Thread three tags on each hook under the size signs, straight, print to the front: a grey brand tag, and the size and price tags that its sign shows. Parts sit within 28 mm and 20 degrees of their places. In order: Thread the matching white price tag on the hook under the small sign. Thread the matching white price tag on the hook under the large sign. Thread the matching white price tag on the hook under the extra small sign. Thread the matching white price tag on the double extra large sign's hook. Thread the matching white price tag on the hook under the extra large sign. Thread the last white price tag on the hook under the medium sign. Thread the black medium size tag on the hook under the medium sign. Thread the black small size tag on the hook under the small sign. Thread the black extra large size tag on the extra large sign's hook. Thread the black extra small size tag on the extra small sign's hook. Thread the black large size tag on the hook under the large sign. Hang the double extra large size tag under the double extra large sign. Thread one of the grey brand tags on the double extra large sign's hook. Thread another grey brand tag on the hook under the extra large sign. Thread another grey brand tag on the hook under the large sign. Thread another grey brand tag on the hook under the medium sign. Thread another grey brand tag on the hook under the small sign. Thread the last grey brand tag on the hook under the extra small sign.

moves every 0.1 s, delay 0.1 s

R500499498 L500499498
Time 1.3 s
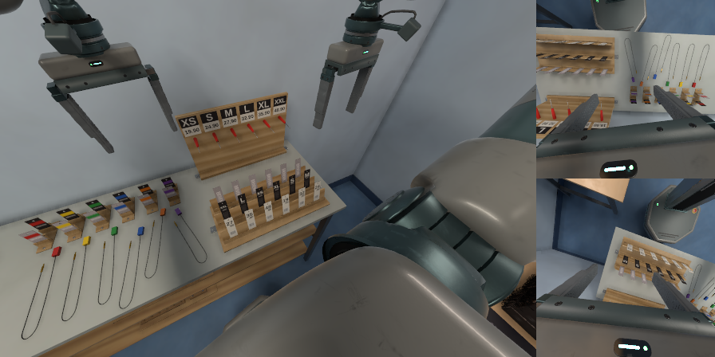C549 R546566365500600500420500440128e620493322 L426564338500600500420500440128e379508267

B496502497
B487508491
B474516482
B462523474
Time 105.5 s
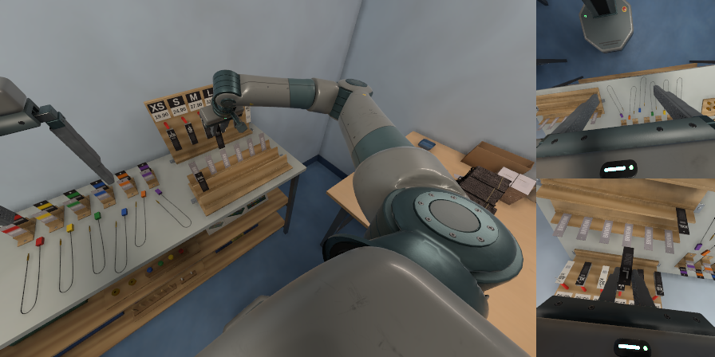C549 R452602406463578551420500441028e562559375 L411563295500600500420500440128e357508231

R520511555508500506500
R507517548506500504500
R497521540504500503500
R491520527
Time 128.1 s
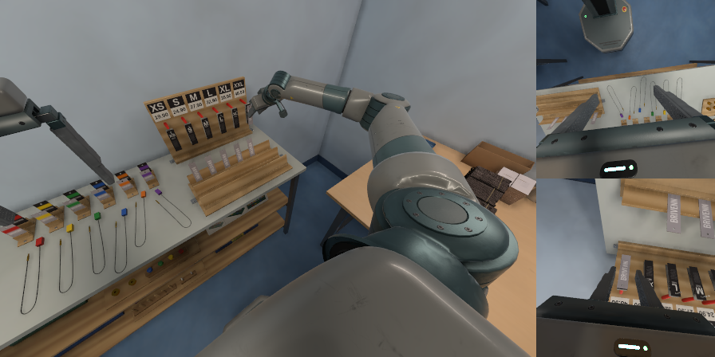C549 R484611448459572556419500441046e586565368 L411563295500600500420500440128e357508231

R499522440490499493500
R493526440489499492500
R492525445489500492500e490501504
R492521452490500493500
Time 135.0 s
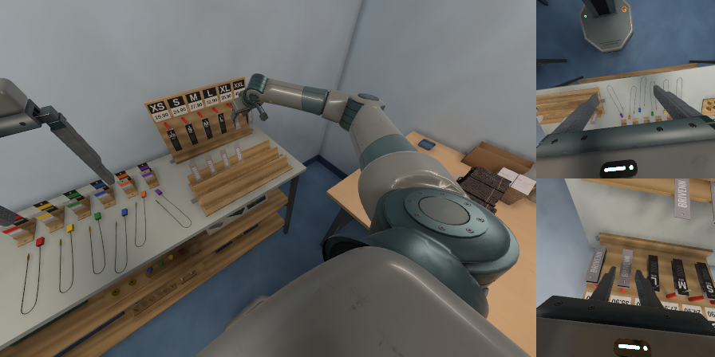C549 R465611444458571557419500441046e571567372 L411564295500600500420500440128e357508231

R520508450496500497500
R511515444493500495500
R502521441490500493500e497499501
R495525441489500492500
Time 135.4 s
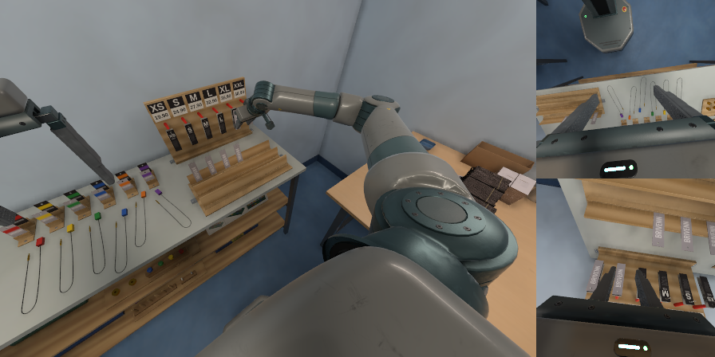C549 R469615427461575553419500441046e578567371 L411564295500600500420500440128e356509231

R493524446489500492500
R493521453490499493500
R496515465492499494500
R497510475494500496500
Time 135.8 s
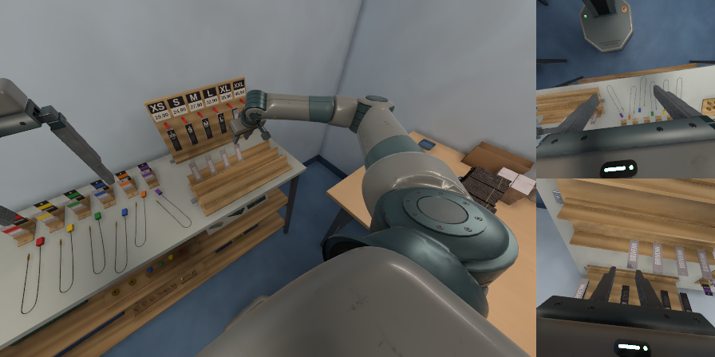C549 R468623411468584544420500440046e574568372 L411564295500600500420500440128e357508231

R498505486
hold
hold
hold
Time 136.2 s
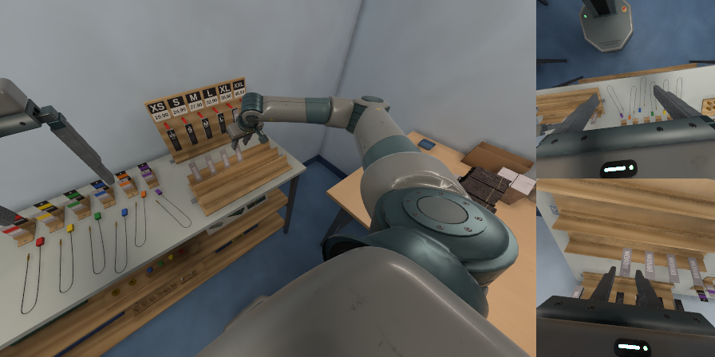C549 R467624408469586541419500441046e572568372 L411564295500600500420500440128e357508231

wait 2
R497507503500500500497
R494515507500500500494
R492522510
R491523511
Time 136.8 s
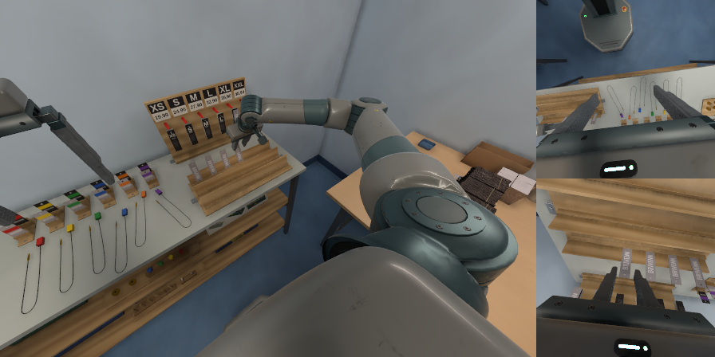C549 R466627410469586541419500441040e572569372 L411564295500600500420500440128e357508231

R493520509
R495514506
hold
R499502500
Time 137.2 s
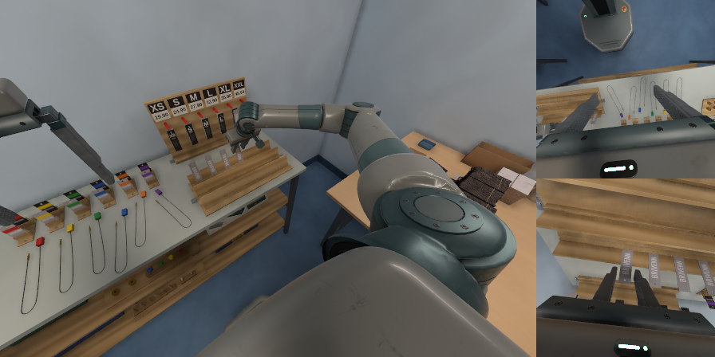C549 R464634413470586541419500441040e568573372 L411564295500600500420500440128e357508231

hold
R500499499501500500485
R500499499
hold
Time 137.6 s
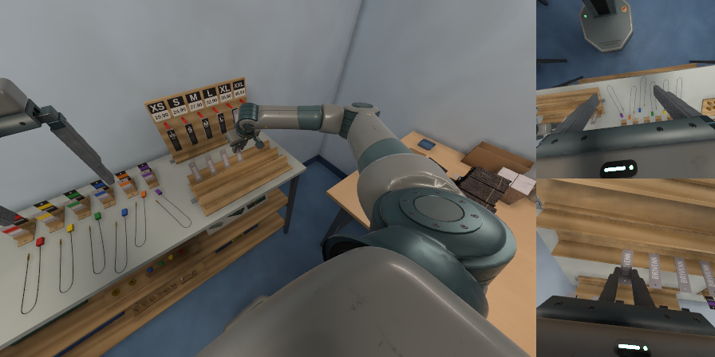C549 R464634413469586542419500441027e568573372 L411564295500600500420500440128e357508231

hold
R500497499
R498489501
R497479503
R495465506
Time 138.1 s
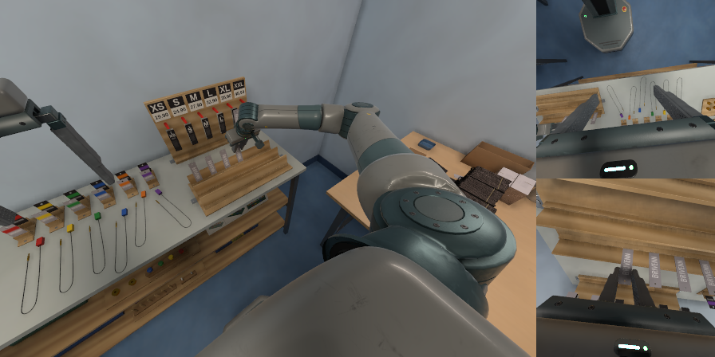C549 R463632414469586542419500441028e568572372 L411564295500600500420500440128e357508231

R493455508
R491447511501500501500
R488446514503500502500
R487460519507500505500
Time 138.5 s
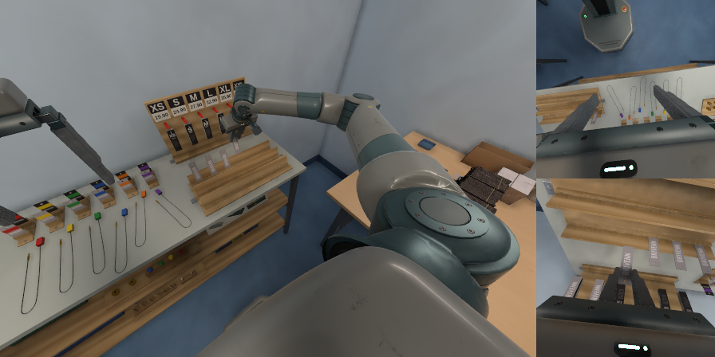C549 R460616418469585543420500441028e565565374 L411564295500600500420500440128e357508231

R485477521511500508500
R486492521512500509500
R487498519512500509500
R490500514510500507500
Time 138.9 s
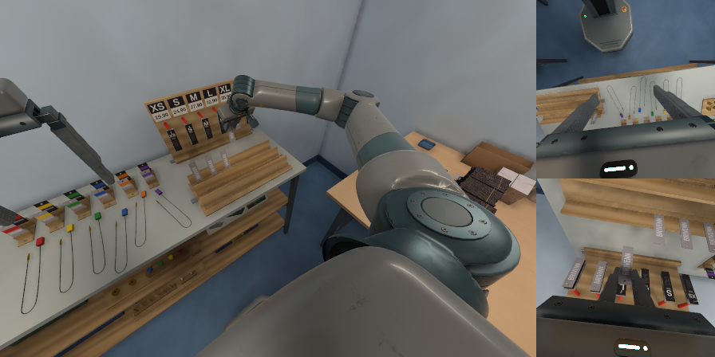C549 R455611425462576552419500441028e565566374 L411564295500600500420500440128e357508231

R493500509507500505500
hold
hold
R500499500501500501500
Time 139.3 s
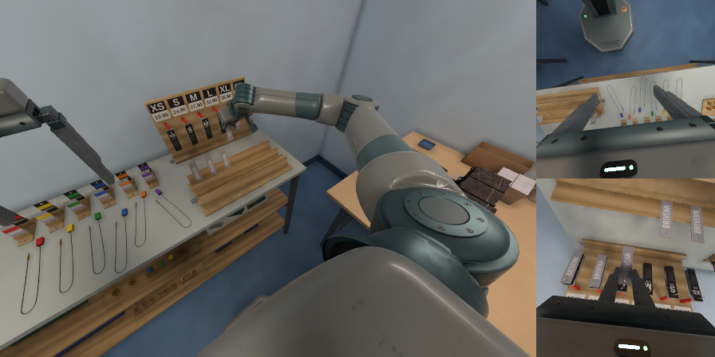C549 R454611427458571557419500441028e565568374 L411564295500600500420500440128e357508231

hold
hold
hold
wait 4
R497498504
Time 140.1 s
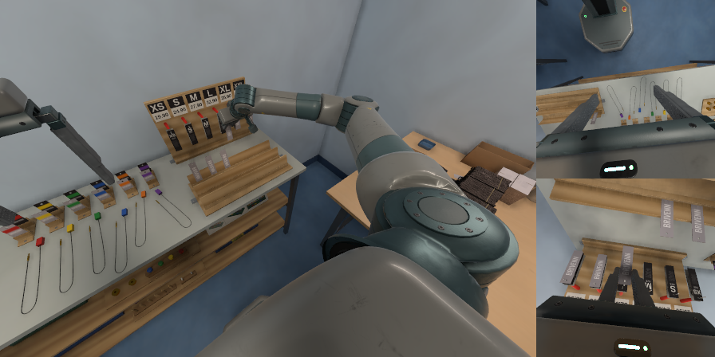C549 R454611428458571557419500441028e566568374 L411564295500600500420500440128e357508231

R494496510
R490496514
R488497516
R488498514
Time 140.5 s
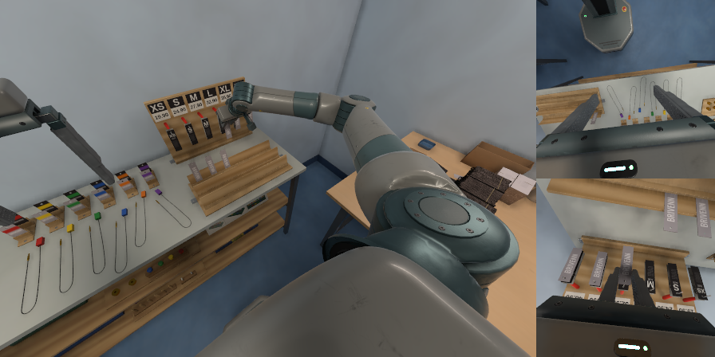C549 R451611432458571557420500441028e562568374 L411564295500600500420500440128e357508231

R491498512
R493498508
R496498505
hold
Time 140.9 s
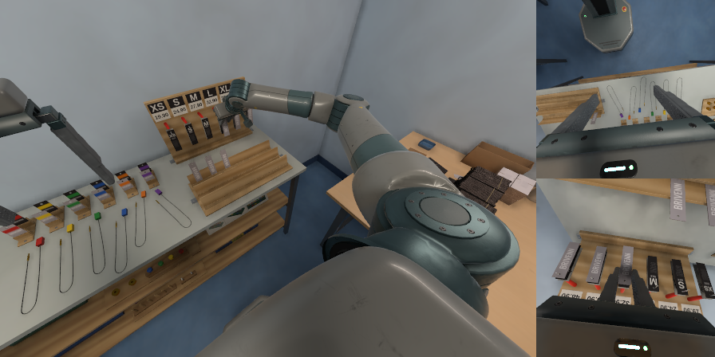C549 R448611435458571557420500441028e559568375 L411564295500600500420500440128e357508231

R499499500
hold
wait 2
R499499501
R497499503
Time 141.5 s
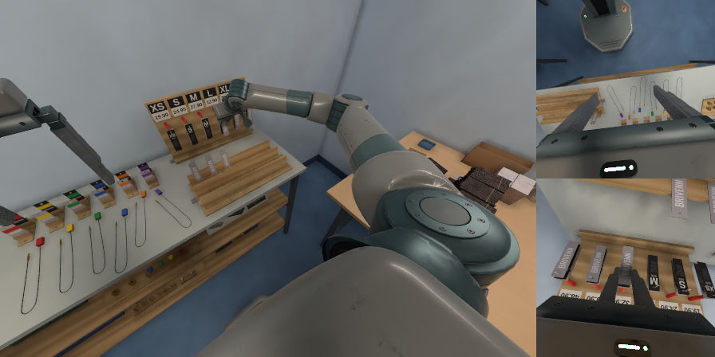C549 R448611436458571557419500441028e558568375 L411564295500600500420500440128e357508231

R496499504
R496499504
R497499503
R498499502500500500512
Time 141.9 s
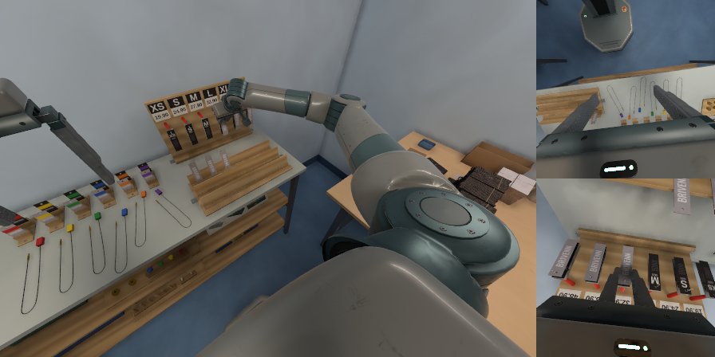C549 R447611437458571557420500441028e557568375 L411564295500600500420500440128e357508231

hold
hold
hold
R502499498
R507499491
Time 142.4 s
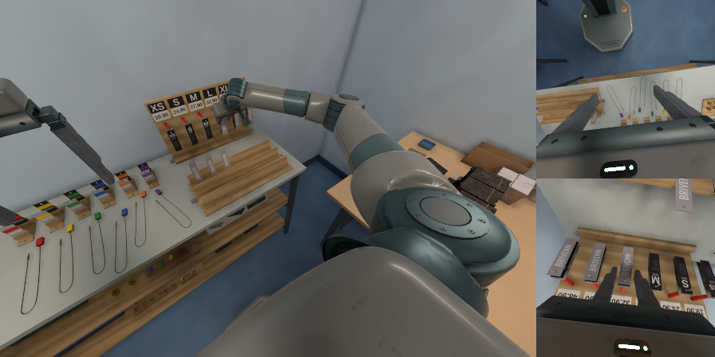C549 R446611438458571557420500441040e556568375 L411564295500600500420500440128e357508231

R513499482500500500506
R520499470
R524500460499500499500
R520506451497500497500
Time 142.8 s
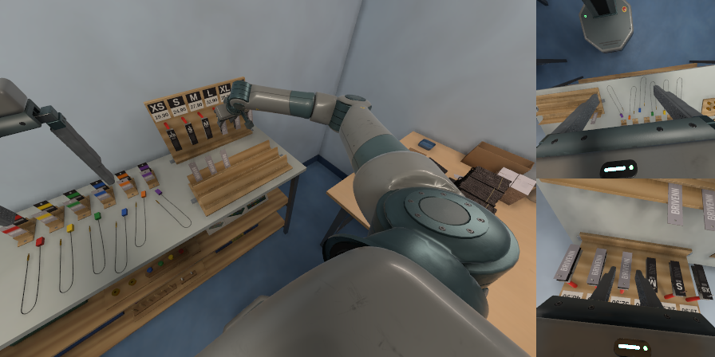C549 R451611432458571557419500441046e561568374 L411564295500600500420500440128e357508231

R513514445493500495500
R503522441490500493500
R498526442489500491500
R495525447489500492500
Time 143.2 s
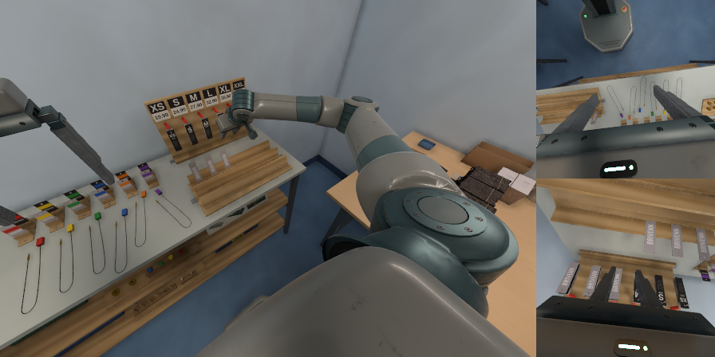C549 R455616414462577552419500441046e566569374 L411563295500600500420500440128e357508231

R495521454490499493500
R497515466493500494500
R498510476495500496500
R499505486
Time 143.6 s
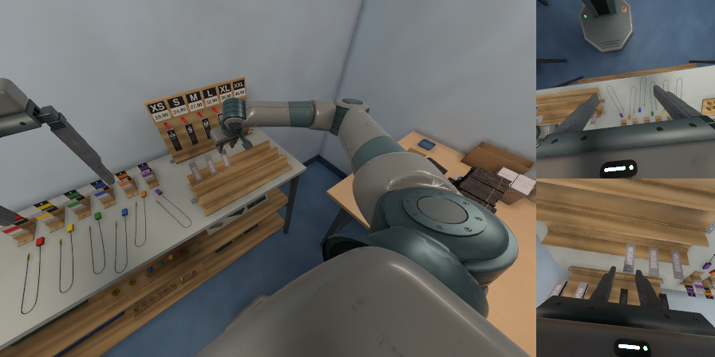C549 R453624399469585543419500441046e559571374 L411564295500600500420500440128e357508231

hold
hold
hold
R498507503500500500497
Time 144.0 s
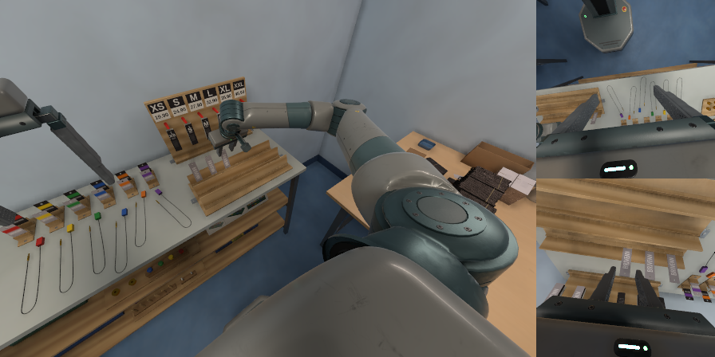C549 R453624398469586542419500441046e559571374 L411564295500600500420500440128e357508231

R494515507500500500494
R492523511
R491524511
R493520509
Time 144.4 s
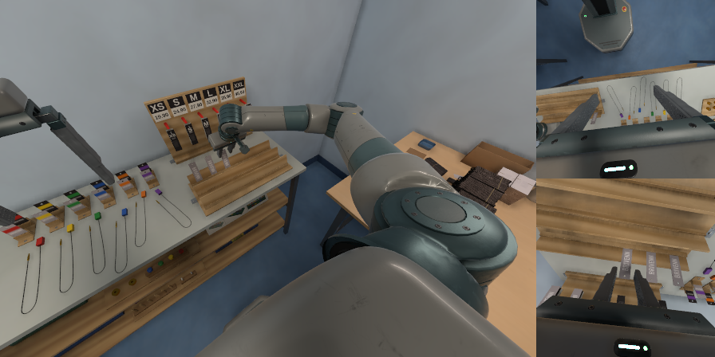C549 R451631401470586542419500441040e557574374 L411564295500600500420500440128e357508231

R495514506
hold
hold
R500500500
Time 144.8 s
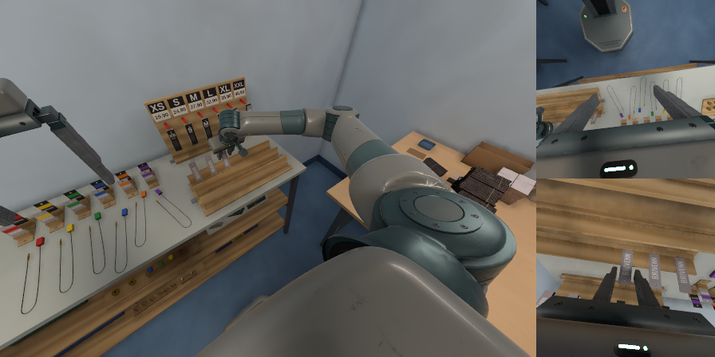C549 R450634403470586542419500441040e555576373 L411564295500600500420500440128e357508231

R500499499500500500485
hold
hold
hold
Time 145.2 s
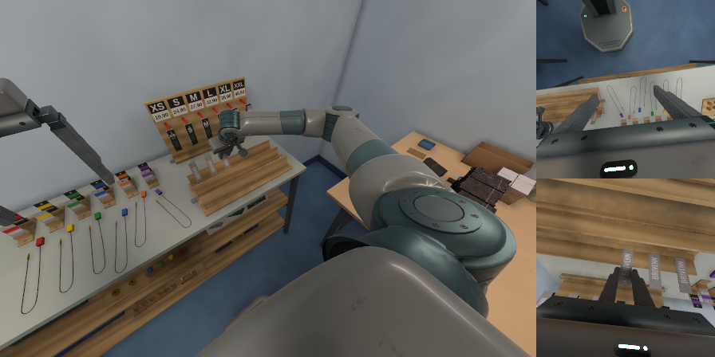C549 R450635403470586542419500441027e555576373 L411564295500600500420500440128e357508231

R500497499
R499489501500500500497
R497479503
R495465506
R493455508
